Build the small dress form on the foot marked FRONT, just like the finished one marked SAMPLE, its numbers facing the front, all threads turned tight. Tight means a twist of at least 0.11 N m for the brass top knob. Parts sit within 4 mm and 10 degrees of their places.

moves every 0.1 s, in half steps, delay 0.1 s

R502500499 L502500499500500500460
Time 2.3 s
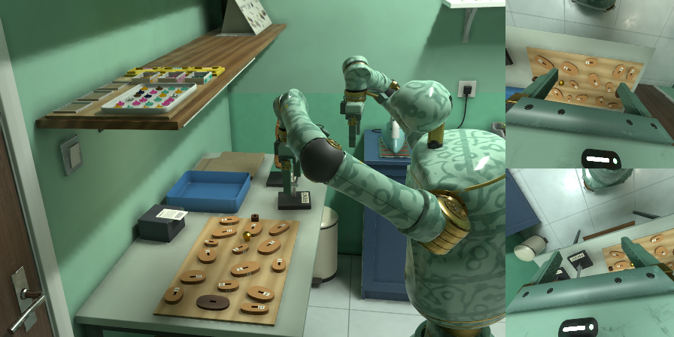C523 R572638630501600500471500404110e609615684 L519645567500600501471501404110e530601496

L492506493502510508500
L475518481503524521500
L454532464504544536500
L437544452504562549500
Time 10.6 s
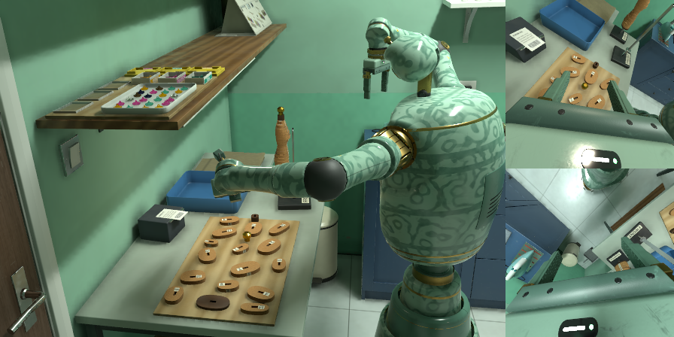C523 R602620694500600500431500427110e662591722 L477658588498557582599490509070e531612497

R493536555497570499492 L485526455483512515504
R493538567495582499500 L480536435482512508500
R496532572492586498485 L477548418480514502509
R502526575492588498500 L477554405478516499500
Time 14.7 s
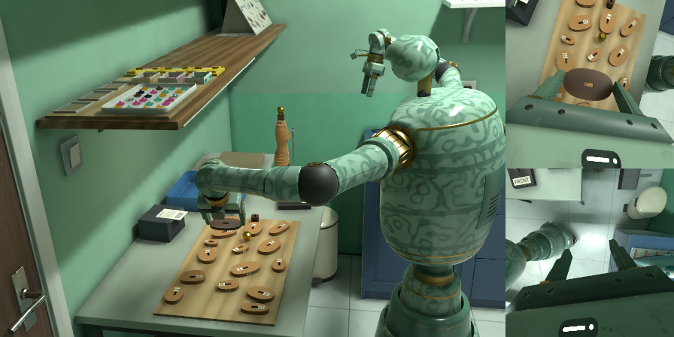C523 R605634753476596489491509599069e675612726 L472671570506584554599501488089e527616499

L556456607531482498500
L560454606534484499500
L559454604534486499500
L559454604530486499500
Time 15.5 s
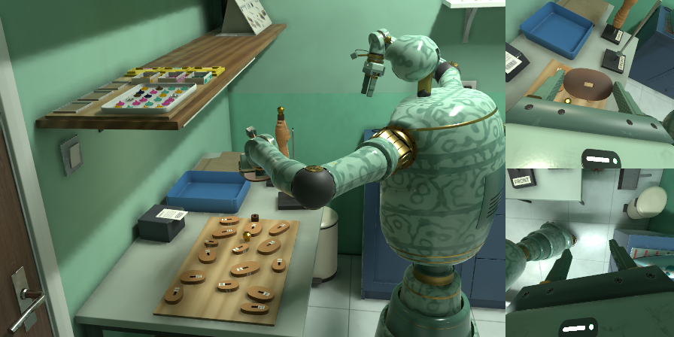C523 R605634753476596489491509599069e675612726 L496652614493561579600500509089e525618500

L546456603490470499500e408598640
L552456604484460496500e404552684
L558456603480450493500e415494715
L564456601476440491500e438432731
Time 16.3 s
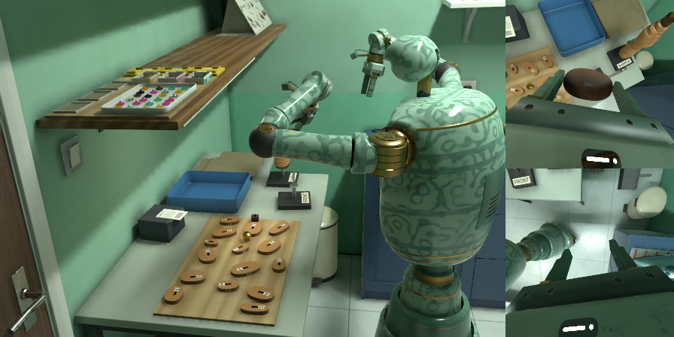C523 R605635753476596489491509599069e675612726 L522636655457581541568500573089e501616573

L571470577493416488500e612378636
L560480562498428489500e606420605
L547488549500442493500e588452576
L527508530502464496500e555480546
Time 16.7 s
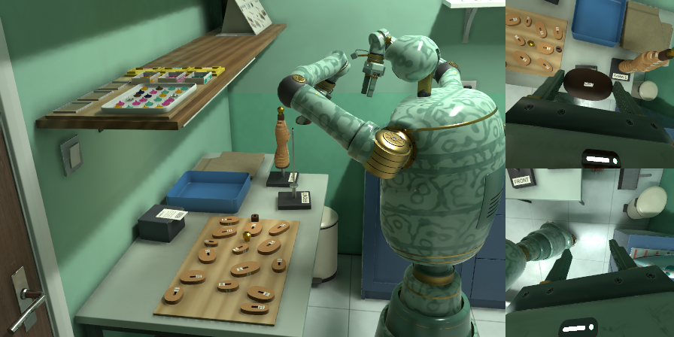C523 R606635753476596489491509599069e675612726 L535631670449586509518501598089e522590602

L511522515502484499500e523500524
L502526503502496499500
L498518501
L498508501
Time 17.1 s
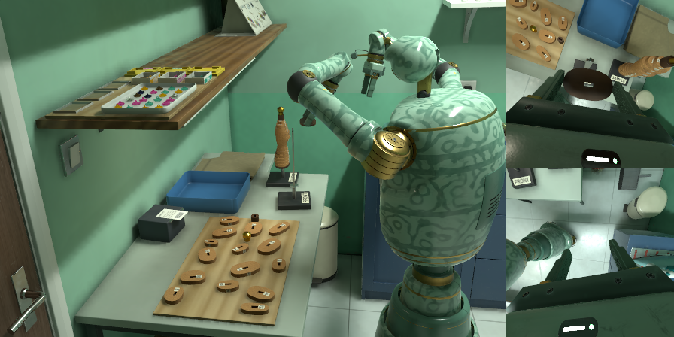C523 R605634753476596489491509599069e675612726 L537635674449586503506500600089e530589609

L500504500499500498500
hold
hold
hold
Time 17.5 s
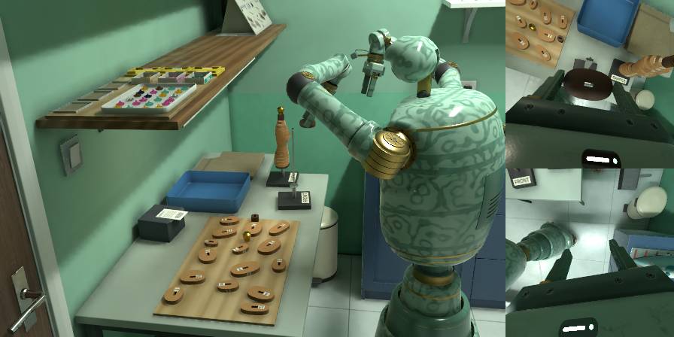C523 R605634753476596489491509599069e675612726 L537635674450587503506500600089e529590609

hold
hold
L501498497
hold
L501498497
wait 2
L483500498
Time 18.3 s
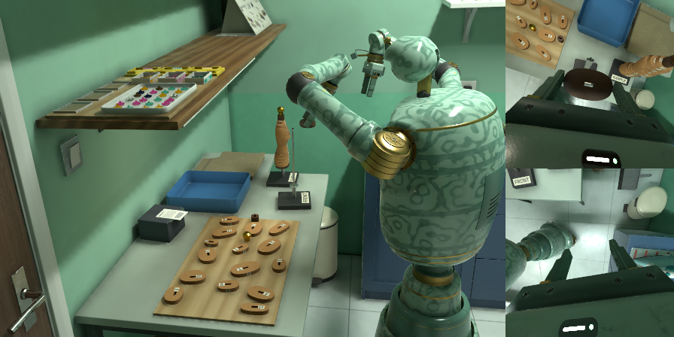C523 R605634753476596489491509599069e675612726 L537635673450587503506500600089e529590609

L464500498
L451500496
L449500495
L459502497
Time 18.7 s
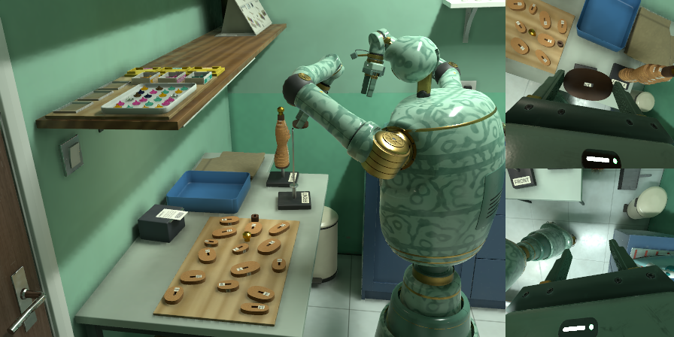C523 R605634753476596489491509599069e675612726 L530636673450587503506500600089e526590607

L470506497
L487508498
L497508499
L500512500
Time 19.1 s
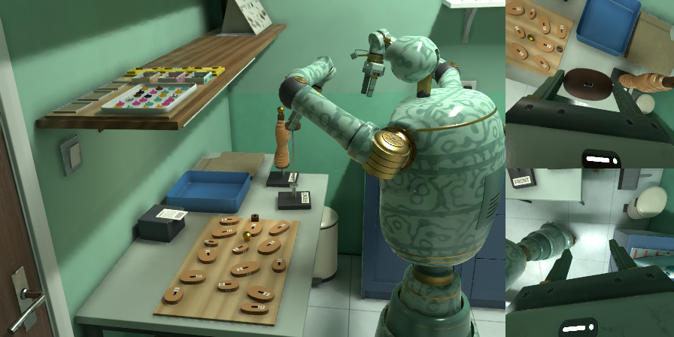C523 R605634753476596489491509599069e675612726 L524637673450587503506500600089e524592605

L502520499
L501526497
L501526497501500502500
L500530500501500509500
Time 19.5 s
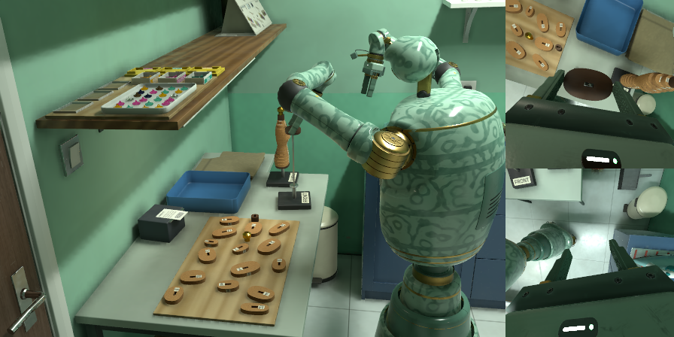C523 R605634753476596489491509599069e675612726 L524641673450587503506500600089e523594605

L502540499499500519500
L502552499502500536500e523502528
L502568499502500547500e543494542
L502586499502500536500e541504543
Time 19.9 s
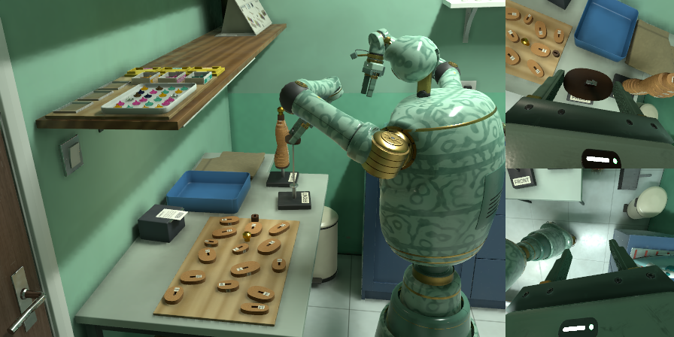C523 R605634753476596489491509599069e675612726 L524651673435576504505500600090e524596608

L500598500500500516505e519532533
L499608498500502500500e497560523
L499612498499502494500e490572518
L499608498500500493500
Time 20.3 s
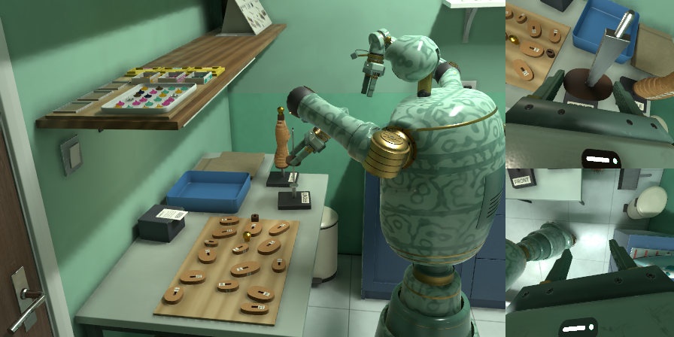C523 R605634753476596489491509599069e675612726 L524672673426568504506500600089e529602616

L499598498500500493500
L499572498
L499544498501500497513
L499518498
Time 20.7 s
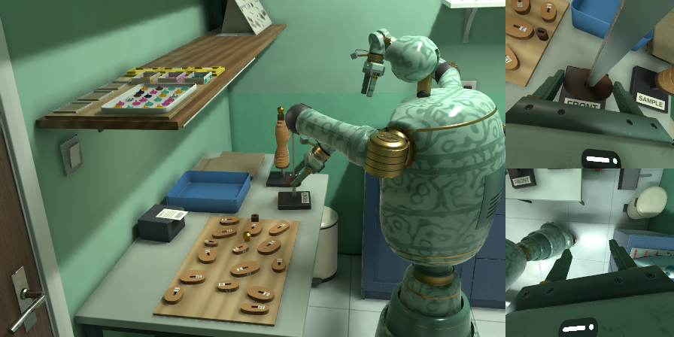C523 R605634753476596489491509599069e675612726 L524690673429570504506500600092e528616618

hold
L500498500
hold
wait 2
L521484497
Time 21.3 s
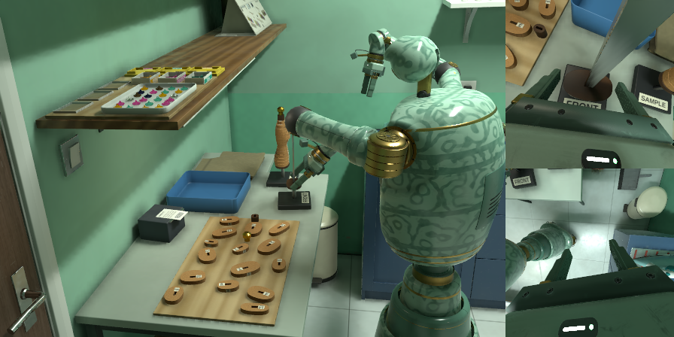C523 R605634753476596489491509599069e675612726 L524692673429571504505500600102e528617618

L542468496
L560452495499504498500
L563448489498508497500
L542458477498518489500
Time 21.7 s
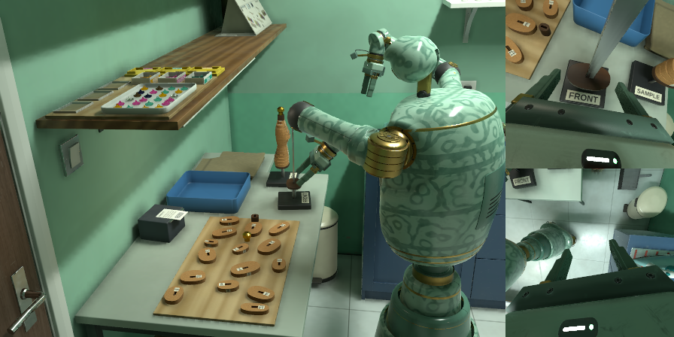C523 R605634753476596489491510599069e675612726 L531686673430571505507500600102e530613620

L514472464496532481500e453458448
L483480443492550470500e411464399
L463484425487566466495e386480354
L448492408483576468500e387496320
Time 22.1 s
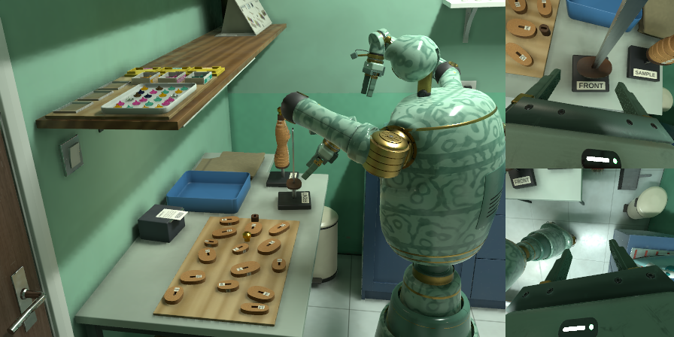C523 R605634753476596489491510599069e675612726 L535679666441579517529501596102e522604609

L441496400482580473495
L438500395482582478500
L437504393485580486494
L438506390488578491500
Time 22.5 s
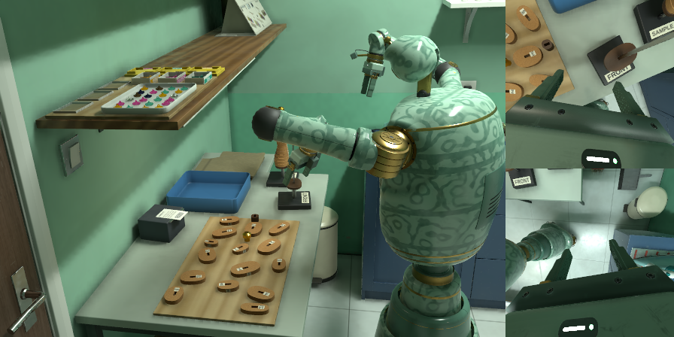C523 R605634753476596489491510599069e675612726 L524678646473591531576501565092e503605570

L438508390491576496495
L440510389495574499500
L441512388497574499495
L443514387500574500500
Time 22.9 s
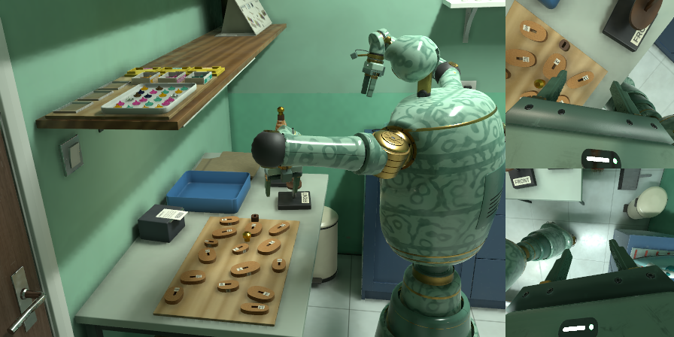C523 R605634753476596489491510599069e675612726 L511679623495594534599500515081e504610535

L442514386500574500495
L444516385502574499500
L447518385505574497497
L447520383506574494500
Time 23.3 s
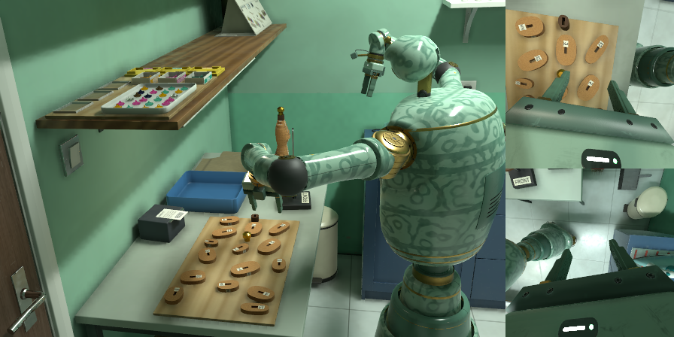C523 R605634753476596489491510599069e675612726 L499682600514593534593500462071e514618514

L449522382507574491500
L452526387507570489500
L458530397506562490500e488508519
L468536421504548491500e482508525
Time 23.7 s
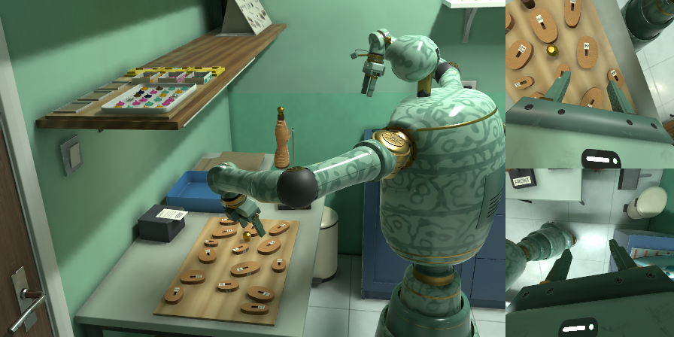C523 R605634753476596489491509599069e675612726 L488687576535589528562501421068e517622509

L479544445500534493500
L490550471498520497500
L496548489
L501532497497502499500
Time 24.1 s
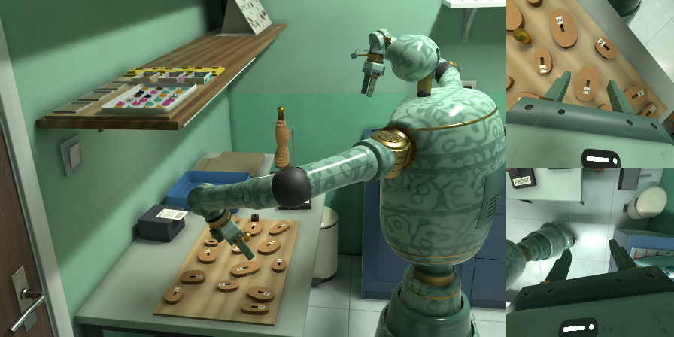C523 R605634753476596489491509599069e675612726 L483696564545587520539501408068e514623513

L499514498
L500504500500500500500
hold
hold
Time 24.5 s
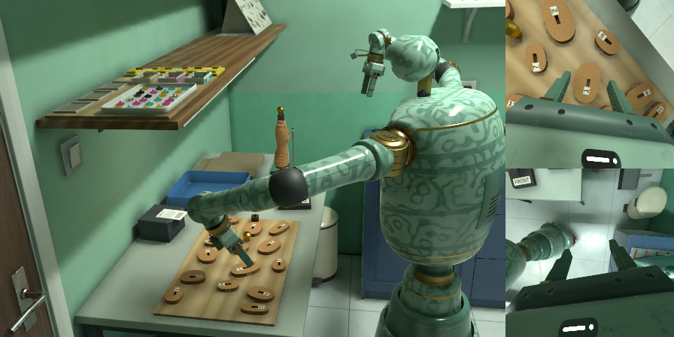C523 R605634753476596489491509599069e675612726 L483700564546587519538500408068e513624515

hold
hold
L503506501
L504512502
L504516502
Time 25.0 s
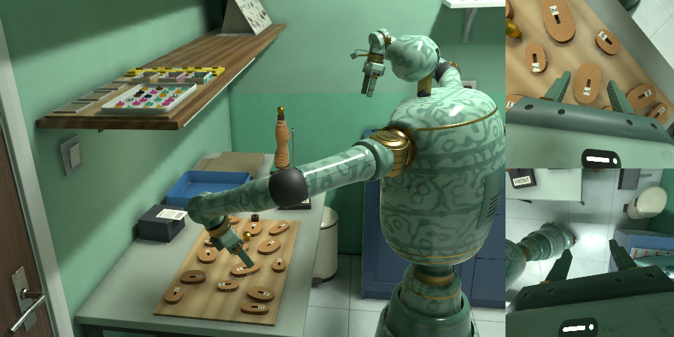C523 R605634753476596489491509599069e675612726 L483701564546587519538500408068e512625515

L501518502500498500500
L502524499
L501528497
L501524497
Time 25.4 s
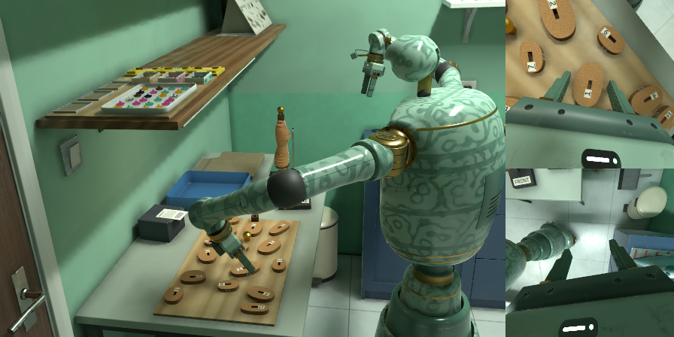C523 R605634753476596489491509599069e675612726 L484706564546587519539500408068e512626516

L500512500500500500484
L500504500
hold
hold
L500496500500500500495
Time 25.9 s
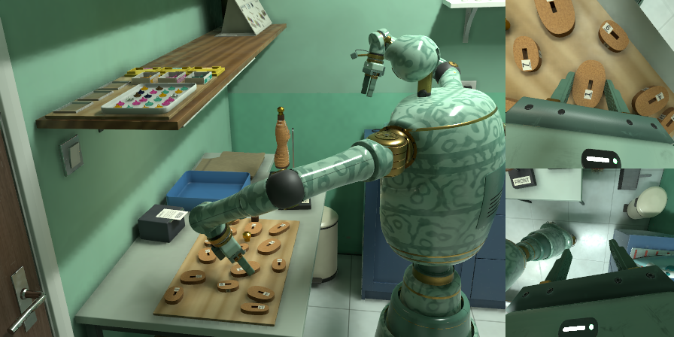C523 R605634753476596489491509599069e675612726 L484708564546587519539500408056e511627518

L500474500
L501446502
R502498499 L504426511500498500500
L511416526500492500500
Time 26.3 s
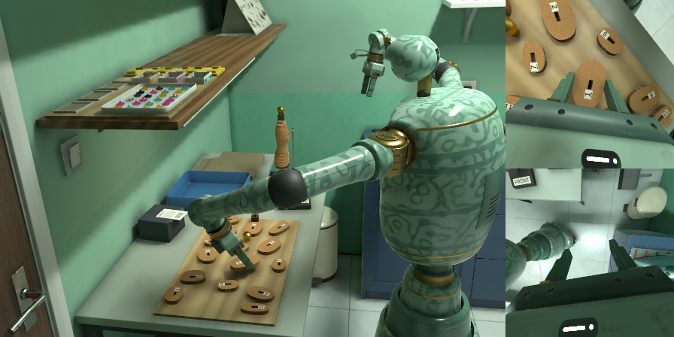C523 R605634753476596489491509599069e675612726 L484701565546587520539500408055e512625516

L519418556498484501500
L528422579498478501500
L535426595501474502500
L537428603501470502500
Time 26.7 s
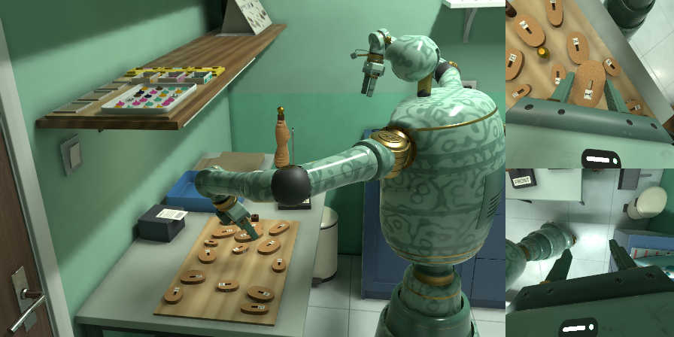C523 R605634753476596489491509599069e675612726 L488684577542588524550499414055e514622513

L539430607500470500500
L541432608502470499500
L542432610503470501500
L542432607501470502500
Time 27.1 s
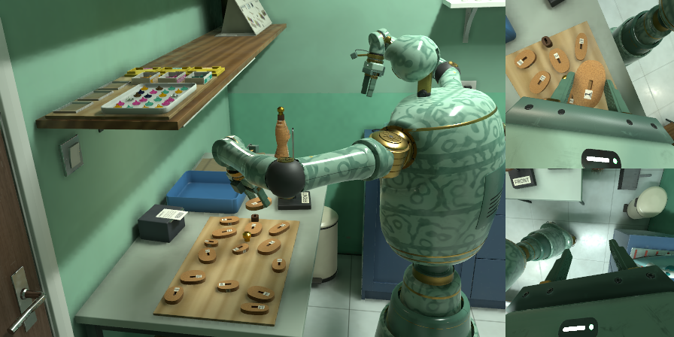C523 R605634753476596489491509599069e675612726 L496670599535588532568500426055e512619517

L542432607500468500500
L541432610502468499500e475464561
L542432610504468500500e479460568
L540430608504468500500e482456576
